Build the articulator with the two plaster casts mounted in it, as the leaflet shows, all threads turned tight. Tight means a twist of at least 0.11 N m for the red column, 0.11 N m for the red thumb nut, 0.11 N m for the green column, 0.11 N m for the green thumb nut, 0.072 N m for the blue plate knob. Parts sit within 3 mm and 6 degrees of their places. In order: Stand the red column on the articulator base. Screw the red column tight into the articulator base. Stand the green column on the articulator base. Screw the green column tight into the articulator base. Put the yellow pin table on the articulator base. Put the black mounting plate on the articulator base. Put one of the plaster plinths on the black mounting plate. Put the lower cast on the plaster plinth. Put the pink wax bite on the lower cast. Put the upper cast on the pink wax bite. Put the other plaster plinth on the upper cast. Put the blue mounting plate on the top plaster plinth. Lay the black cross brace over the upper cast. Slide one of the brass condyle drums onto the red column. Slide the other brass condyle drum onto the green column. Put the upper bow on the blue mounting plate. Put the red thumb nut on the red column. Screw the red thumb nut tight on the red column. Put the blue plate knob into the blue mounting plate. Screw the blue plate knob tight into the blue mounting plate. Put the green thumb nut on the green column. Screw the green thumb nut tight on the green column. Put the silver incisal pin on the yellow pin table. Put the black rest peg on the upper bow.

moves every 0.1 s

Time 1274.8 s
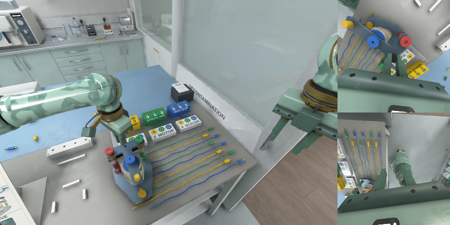C542 R572575303500600499565500424041e631521260 L460606326500600500421500561013e396553293 E500542

L500500500
hold
hold
hold
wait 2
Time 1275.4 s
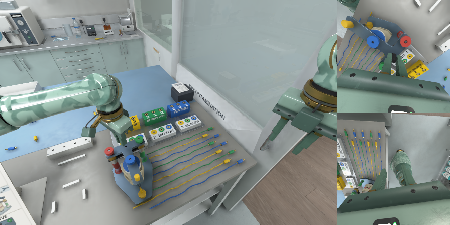C542 R572575303500600500565500424041e631521260 L460606327500600500421500561013e396553293 E500542

hold
L502501501
L504503503
L503504503
L501504501
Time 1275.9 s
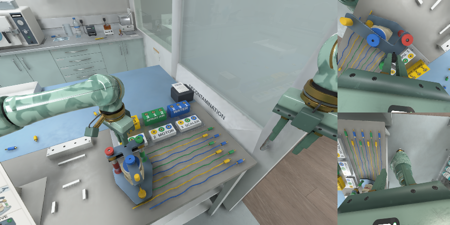C542 R572575303500600499565500424041e630521260 L461607328500600499421500561013e397554294 E500542

hold
L499502499
L499502500
L500503500
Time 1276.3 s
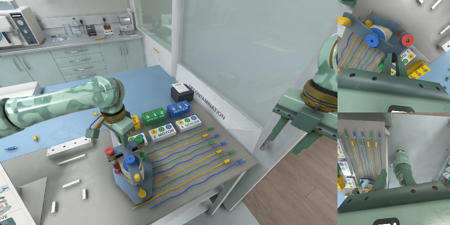C542 R572575303500600500565500424041e631521260 L461608328500600500421500561013e397555294 E500542

L500504499
L500504499
hold
hold
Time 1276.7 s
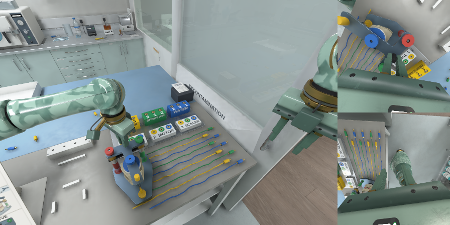C542 R572575303500600500565500424041e630521260 L461610328500600500421500561013e397556294 E500542

L500503500
L500505500
L500506499
L500506499
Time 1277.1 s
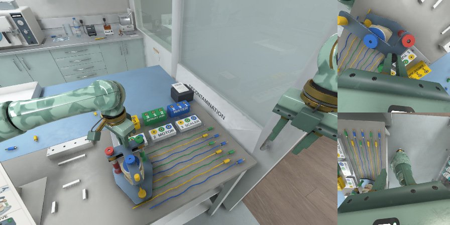C542 R572575303500600500565500424041e630521260 L461611328500600500421500561013e397557294 E500542

L500506499
L500507499
L500509499
L499510499
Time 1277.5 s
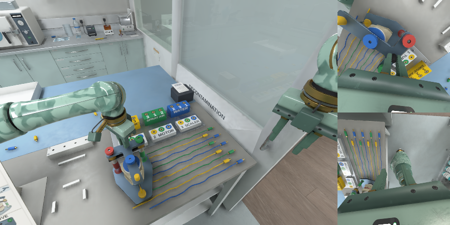C542 R572575303500600500565500424041e630521261 L461612328500600500421500561013e397557294 E500542

L499510499
hold
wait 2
L500505499
L500503499
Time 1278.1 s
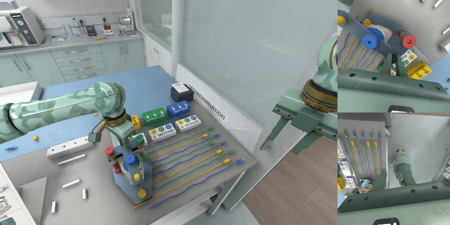C542 R572575303500600500565500424041e630521260 L461612328500600500421500561013e397558294 E500542

L500501499
L500500499
L500499499
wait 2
L500499499500500500515
